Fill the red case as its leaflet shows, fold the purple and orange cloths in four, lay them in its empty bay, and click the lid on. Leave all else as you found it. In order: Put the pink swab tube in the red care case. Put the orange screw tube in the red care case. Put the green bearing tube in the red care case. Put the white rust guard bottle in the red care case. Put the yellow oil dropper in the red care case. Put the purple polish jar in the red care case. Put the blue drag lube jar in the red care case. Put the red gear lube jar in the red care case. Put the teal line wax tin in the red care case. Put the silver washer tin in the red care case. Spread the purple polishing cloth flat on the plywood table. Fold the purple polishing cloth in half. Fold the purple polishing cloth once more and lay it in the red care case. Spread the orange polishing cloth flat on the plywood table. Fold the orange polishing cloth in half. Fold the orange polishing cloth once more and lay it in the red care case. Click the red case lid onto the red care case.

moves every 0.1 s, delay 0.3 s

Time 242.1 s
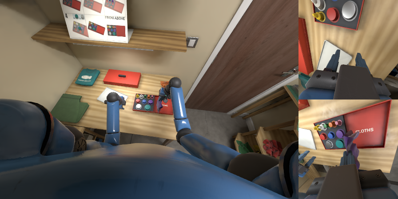C559 R515676348469595505594531487003e543645270 L437694346503597526486526404051e441653252

hold
hold
hold
hold
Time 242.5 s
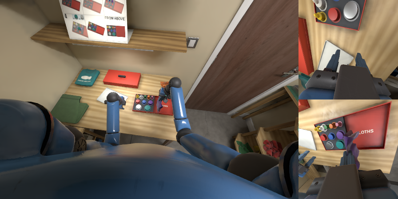C560 R515676348469595504594531487003e543645270 L437694345503597526486526404051e441653252

hold
hold
hold
hold
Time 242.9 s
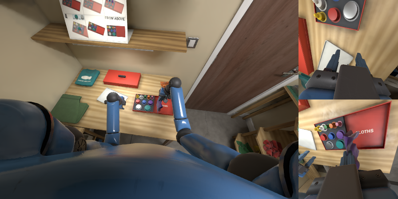C559 R515676348469595505594531487003e543645270 L437694346503597526486526404051e441653252

hold
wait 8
R499500503
R498501506
R496503511
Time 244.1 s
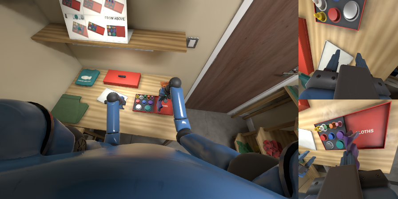C559 R515676348469595505594531487003e543645270 L437694346503597526486526404051e441653252

R495504514
R495506516
R496510516500500502500
R500514511501500504500
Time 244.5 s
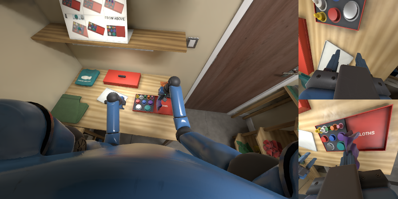C559 R514677353469595504594531487003e542643274 L437694346503597526486526404051e441653252

R506518505501500505500
R510518500501500506500
R513516498501501507500
R514515497501501507500
